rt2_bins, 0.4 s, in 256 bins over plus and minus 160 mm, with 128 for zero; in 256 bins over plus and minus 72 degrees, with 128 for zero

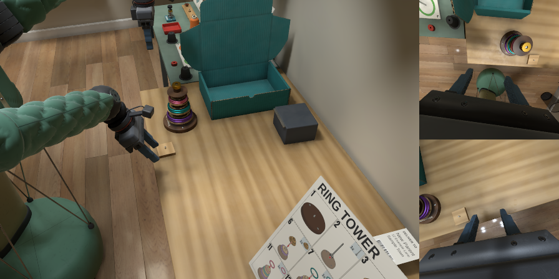R 661 -16 124, 46 16 -87, 32 -95 0, 48. L 558 343 276, 0 1 -100, 26 -96 -1, 70. Base. Camera 963 -679 816, -15 72 -68, 98 18 -2

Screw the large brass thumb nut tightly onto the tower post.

1 128 128 128 128 128 128 143 128 128 128 128 128 128 93 128 128 128
